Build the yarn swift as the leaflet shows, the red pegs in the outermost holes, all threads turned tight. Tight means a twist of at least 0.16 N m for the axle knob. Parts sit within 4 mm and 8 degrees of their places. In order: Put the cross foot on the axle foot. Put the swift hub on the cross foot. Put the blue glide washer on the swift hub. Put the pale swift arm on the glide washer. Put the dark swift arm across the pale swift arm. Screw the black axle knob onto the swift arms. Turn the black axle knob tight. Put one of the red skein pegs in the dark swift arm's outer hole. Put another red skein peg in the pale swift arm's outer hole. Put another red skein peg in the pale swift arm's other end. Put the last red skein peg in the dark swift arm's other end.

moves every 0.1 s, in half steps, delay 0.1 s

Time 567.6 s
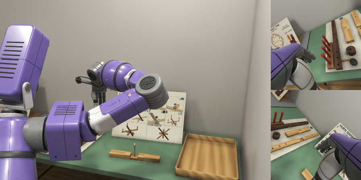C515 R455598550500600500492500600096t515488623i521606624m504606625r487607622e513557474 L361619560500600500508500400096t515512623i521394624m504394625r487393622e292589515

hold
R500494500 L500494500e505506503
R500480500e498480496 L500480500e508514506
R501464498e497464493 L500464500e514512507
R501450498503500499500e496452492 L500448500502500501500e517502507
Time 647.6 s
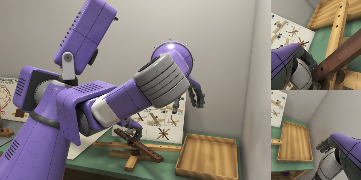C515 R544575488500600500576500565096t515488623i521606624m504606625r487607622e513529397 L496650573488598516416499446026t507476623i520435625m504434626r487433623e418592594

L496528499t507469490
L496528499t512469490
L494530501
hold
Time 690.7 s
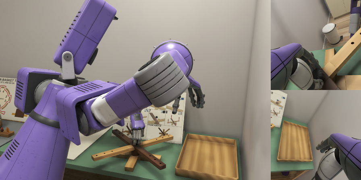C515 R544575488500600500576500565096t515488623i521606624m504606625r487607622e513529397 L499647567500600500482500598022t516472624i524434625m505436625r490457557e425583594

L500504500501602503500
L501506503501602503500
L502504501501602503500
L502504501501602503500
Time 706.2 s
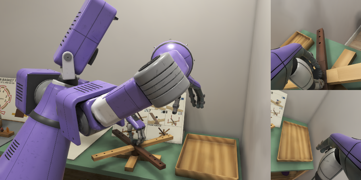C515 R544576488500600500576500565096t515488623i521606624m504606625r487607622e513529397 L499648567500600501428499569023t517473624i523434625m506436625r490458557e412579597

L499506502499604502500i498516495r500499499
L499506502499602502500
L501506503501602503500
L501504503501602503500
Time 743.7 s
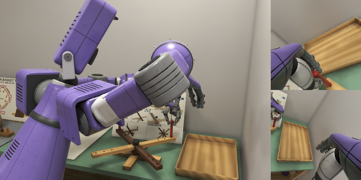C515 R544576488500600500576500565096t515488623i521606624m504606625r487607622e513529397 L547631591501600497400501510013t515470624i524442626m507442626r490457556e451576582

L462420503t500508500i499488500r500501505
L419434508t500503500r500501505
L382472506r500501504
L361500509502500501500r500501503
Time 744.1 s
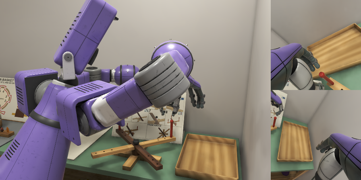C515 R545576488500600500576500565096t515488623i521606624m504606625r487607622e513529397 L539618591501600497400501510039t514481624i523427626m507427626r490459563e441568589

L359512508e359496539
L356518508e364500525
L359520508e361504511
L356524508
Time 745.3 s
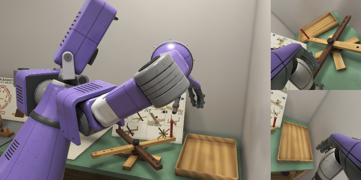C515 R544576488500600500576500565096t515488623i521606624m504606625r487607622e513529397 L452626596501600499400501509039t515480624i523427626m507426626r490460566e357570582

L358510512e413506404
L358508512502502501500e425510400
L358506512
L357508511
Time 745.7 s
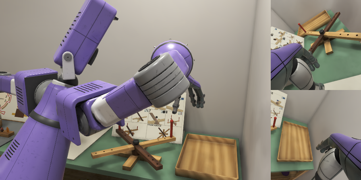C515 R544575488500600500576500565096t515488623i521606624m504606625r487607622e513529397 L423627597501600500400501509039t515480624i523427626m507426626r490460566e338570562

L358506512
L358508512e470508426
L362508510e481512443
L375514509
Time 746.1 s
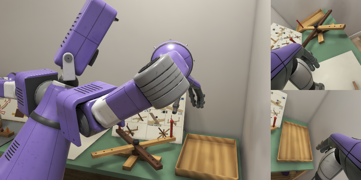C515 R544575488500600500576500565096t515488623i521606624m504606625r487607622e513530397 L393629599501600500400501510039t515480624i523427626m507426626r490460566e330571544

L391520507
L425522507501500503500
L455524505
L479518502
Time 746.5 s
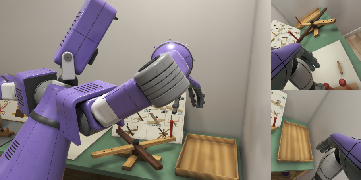C515 R544576488500600500576500565096t515488623i521606624m504606625r487607622e513529397 L372632600501600500400501510039t515480624i523426626m507426626r490460566e328573537

L492508502
hold
hold
L502512501t500497500i500503500m500504500
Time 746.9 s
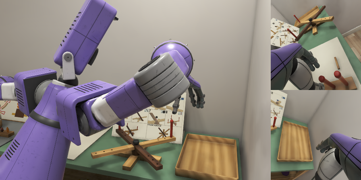C515 R544576488500600500576500565096t515488623i521606624m504606625r487607622e513529397 L369635601500600500400500510039t515480624i523426626m507426626r490460566e328574537

L501528503t500495500i500506500m500506500
L501540503m500506500
L502546501t500496500i500506500m500506499
L500540500t500496500i500506500m500506500
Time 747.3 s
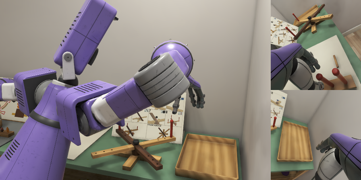C515 R544576488500600500576500565096t515488623i521606624m504606625r487607622e513529397 L369638601500600500400500510031t515477624i523431626m507431626r490460566e329575538

L500530500t500496500i500506500m500506500
L500516500t500496500i500506500m500505500
Lt500496500i500506500m500506500
Lt500495500i500506500m500506500
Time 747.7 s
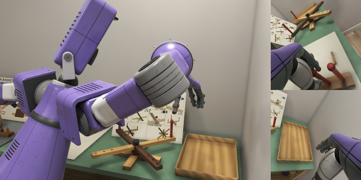C515 R544576488500600500576500565096t515488623i521606624m504606625r487607622e513529397 L369646601500600500400500510019t515473624i523438626m507438626r490460566e329577540

Lt500495500i500506500m500506500
Lt500495500i500506500m500506500
Lt500497500i500506499m499505499
Lt501495498i500503498m499502498
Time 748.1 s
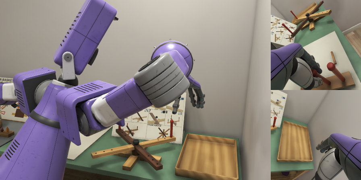C515 R544576488500600500576500565096t515488623i521606624m504606625r487607622e513529397 L369646601500600500400500510008t515468625i524444626m507445626r490460566e329577540

Lt501490497i499503498m499503498r500500498
L500498500t501487496i498504498m500503498r500500497
L500492500m500504498
L500486500i498507498m500505498r500500497
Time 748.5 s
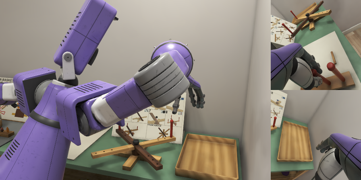C515 R544576488500600500576500565096t515488623i521606624m504606625r487607622e513529397 L369646601500600500400500510005t515466624i524445626m506447625r490460564e329577539

L500478500i499508497r500500497
L504470498
L524456483500502500500r500499497
L549448464500506500500e495488479
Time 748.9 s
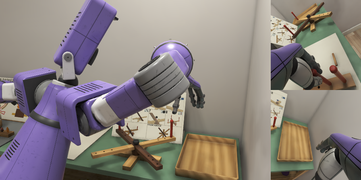C515 R544576488500600500576500565096t515488623i521606624m504606625r487607622e513529397 L369642601500600500400500510004t515466624i524446626m506447625r490460560e329575539

L578460442500522500500
L595482429500538500500r500499498
L608492421500550500500
L609494422498556499500e514498551
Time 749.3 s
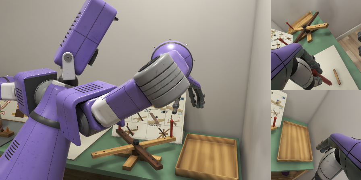C515 R544575488500600500576500565096t515488623i521606624m504606625r487607622e513529397 L384634590499600501403499524004t515466624i524446625m506447625r490459558e328572536

L609492422500558500500r500499499e521500568
L609488422500558500500e532498585
L609484422500558500500e544502598
L607482425498556499500
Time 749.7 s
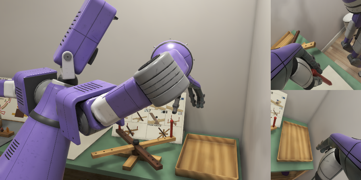C515 R544575488500600500576500565096t515488623i521606624m504606625r487607622e513529397 L407632574499600502421498561004t515466624i524446625m506447625r490457556e332571549

L607478425499558497500
L609472427501558498500
L606472430501556498500
L609472429498556499500e660482620
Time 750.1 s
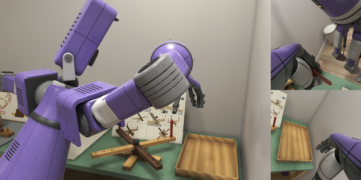C515 R544575488500600500576500565096t515488623i521606624m504606625r487607622e513530397 L429627559500600503452497588004t515466624i524446625m506447625r490457556e348571574

L596482438498548499500e662476589
L578498449501538498500e640484557
L550518466501526498500
L523528484499514497500
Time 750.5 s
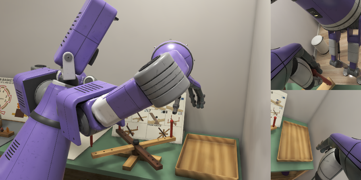C515 R545576488500600500576500565096t515488623i521606624m504606625r487607622e513529397 L449624546500600503486497599004t515466624i524446625m506447625r490457556e381567594

L505524496498506499500
hold
L501502503
Lt502489497
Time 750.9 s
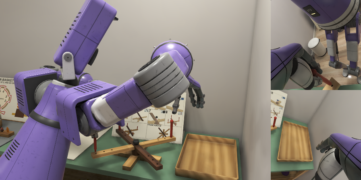C515 R544576488500600500576500565096t515488623i521606624m504606625r487607622e513529397 L452628544501600503493497600004t515466624i524446625m506447625r490457556e387569596

hold
L499502502499500497500
L499502504498500496500
L501504503497500498500
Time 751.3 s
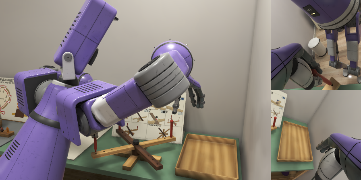C515 R544576488500600500576500565096t515488623i521606624m504606625r487607622e513529397 L452628544502600503492497600004t515466624i524446625m506447625r490457556e387569596

L502506501
L500510500
L500512500
L500514500
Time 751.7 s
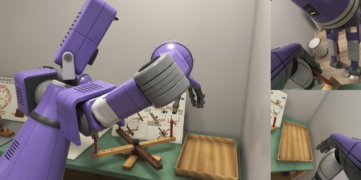C515 R544576488500600500576500565096t515488623i521606624m504606625r487607622e513529397 L452629545503600501492499600004t515466624i524446625m506447625r490457556e386570596

L500514500
L500512500
L500510500
hold
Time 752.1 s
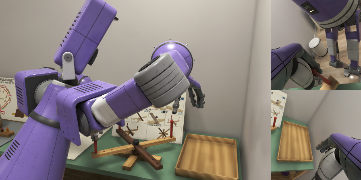C515 R544576488500600500576500565096t515488623i521606624m504606625r487607622e513529397 L452632545503600501492499600004t515466624i524446625m506447625r490457556e386571596

hold
hold
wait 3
L499500502
L498500506
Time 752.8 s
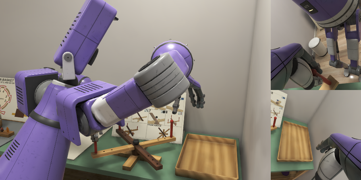C515 R544576488500600500576500565096t515488623i521606624m504606625r487607622e513529397 L452633545503600501492499600004t515466624i524446625m506447625r490457556e386571596

L497500508
L498500506
L497500505
L498500503
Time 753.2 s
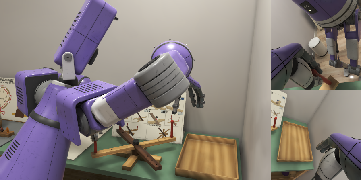C515 R544576488500600500576500565096t515488623i521606624m504606625r487607622e513529397 L452633546503600501492499600004t515466624i524446625m506447625r490457556e385571596

hold
L499500502
hold
hold
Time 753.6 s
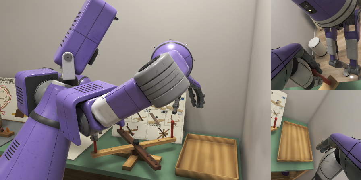C515 R544576488500600500576500565096t515488623i521606624m504606625r487607622e513529397 L451633546503600501492499600004t515466624i524446625m506447625r490457556e385571596

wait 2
Lt501494498i499504499m500502499
L500498500t500501500i500501500m500501500
Li500499500m500499500
L502496501t500501500i500498500m500498500
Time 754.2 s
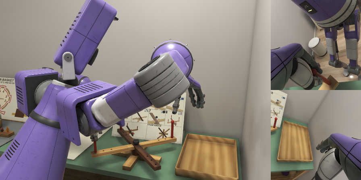C515 R544576488500600500576500565096t515488623i521606624m504606625r487607622e513529397 L451633546503600501492499600005t515467624i525446626m506447626r490457556e384571596

L502494501t500501500i500497500m500497500
L500490500t500503500i500497500m500497500
L498482499t500508500i500490500m500489500r500501504
L497468501t500512500i499487500m500484500r500502506
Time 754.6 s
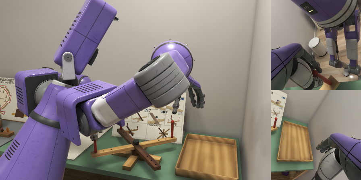C515 R544576488500600500576500565096t515488623i521606624m504606625r487607622e513529397 L451632547503600501492499600010t515469624i525443626m506444626r490457556e384571595

L484448506t500511500i499486500m500485500r500503507
L463436516t500505500r500501505
L428456531r500500504
L398486542501500503500
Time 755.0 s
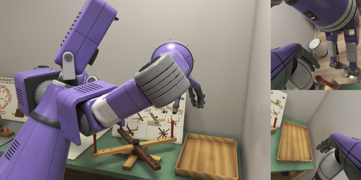C515 R545576488500600500576500565096t515488623i521606624m504606625r487607622e513529397 L448622548503600502492499600038t515480624i524428626m506427626r490460563e379568594

L384506549
L383512551
L382514552498500503500e396514411
L382516555e413518411
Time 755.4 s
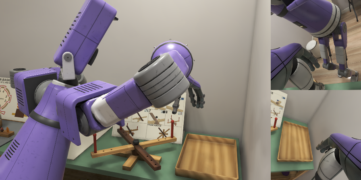C515 R544576488500600500576500565096t515488623i521606624m504606625r487607622e513529397 L425621557503600502492499600038t515480625i524427626m506426626r490459566e354570579

L385518557
L384518563
L385520564
L390518565501500506500e477470460
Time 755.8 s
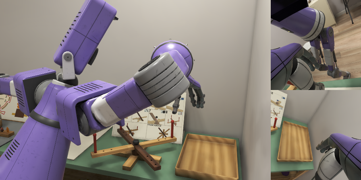C515 R544576488500600500576500565096t515488623i521606624m504606625r487607622e513529397 L401624569502600500492500600038t515480625i524427626m506426626r490459566e338572561

L390520565e486448474
L391522566e496444488
L399526562501502503500e503460499
L419526551e504482505
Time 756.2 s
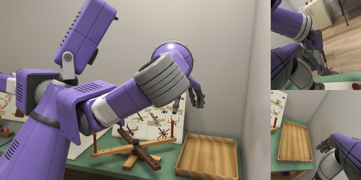C515 R544576488500600500576500565096t515488623i521606624m504606625r487607622e513529397 L378628582501600500491500600038t515480625i524427626m506426626r490459566e334564554

L443530536
L465530522
L483520510
hold
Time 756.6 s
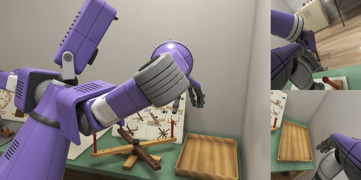C515 R544576488500600500576500565096t515488623i521606624m504606625r487607622e513529397 L366634590501600500492501600038t515480625i524427626m506426626r490459566e335562556

hold
hold
L500514500t500494500i500507500m500506500
L500528500
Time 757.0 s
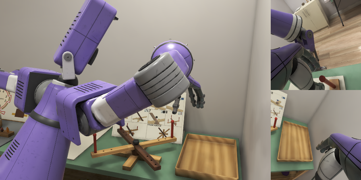C515 R544576488500600500576500565096t515488623i521606624m504606625r487607622e513529397 L365634590500600500493500600038t515480625i524427626m506426626r490459566e335562556

L500540500t500494500i500507500m500506500
L500546500502500501500t500495500i500507500m500506500
L500540500t500495500i500507500m500506500
L500530500t500495500i500507500m500506500
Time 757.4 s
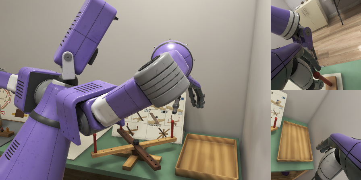C515 R544576488500600500576500565096t515488623i521606624m504606625r487607622e513529397 L365643591499600501492499600021t515472625i524437626m506435626r490459566e337563558

L500516500t500495500i500507500m500506500
Lt500495500i500507500m500506500
Lt500495500i500507500m500506500
Lt500495500i500506499m500506500
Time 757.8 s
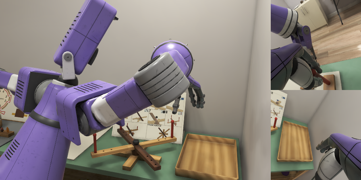C515 R544576488500600500576500565096t515488623i521606624m504606625r487607622e513529397 L365646590499600501493499600008t515467625i524445626m506442626r490459566e337564560

Lt500498499i499504499m500502499
Lt501493498i499504498m500503498r500500499
Lt501488496i498504498m499504497r500500497
Lt501486496i498505498m499505497
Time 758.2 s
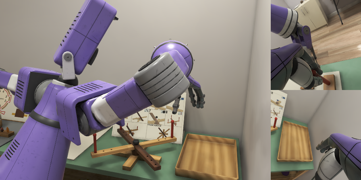C515 R544576488500600500576500565096t515488623i521606624m504606625r487607622e513529397 L365646591499600501493499600005t515466625i524448626m507444626r490459565e337563560

L500498500t501488496r500500497
L500492500t501488496i499507498m500507497r500500497
L500486500
L500478500r500499497
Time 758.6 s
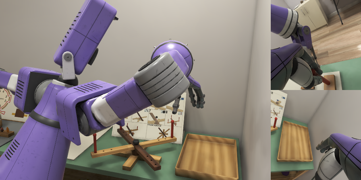C515 R544576488500600500576500565096t515488623i521606624m504606625r487607622e513529397 L365645591499600501493499600003t515464624i524448626m506444626r490459561e337563560

L504470498
L528454490
L558444479i498505498r500499497e496500492
L591454470e504506508
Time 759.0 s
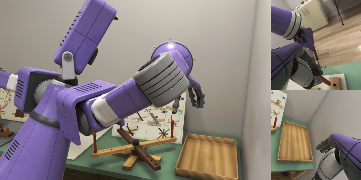C515 R544575488500600500576500565096t515488623i521606624m504606625r487607622e513529397 L369637589499600501492499600002t515464624i525449626m506443626r490458559e336562558

L614472462e515510527
L623484458e523512540
L629486457
L627488456
